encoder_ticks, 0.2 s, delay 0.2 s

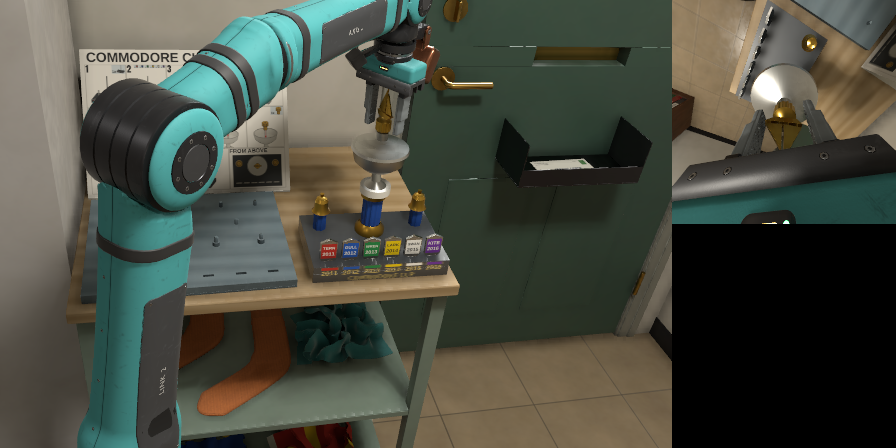R joints 30 4 85 0 90 5, 618 -315 1052, 0 0 -100, 57 82 0, 50. Camera -502 -244 1590, 82 0 -57, 5 -100 8
2384,2097,3019,2048,3075,2110,50

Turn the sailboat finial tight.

2383,2096,3019,2048,3074,1459,43
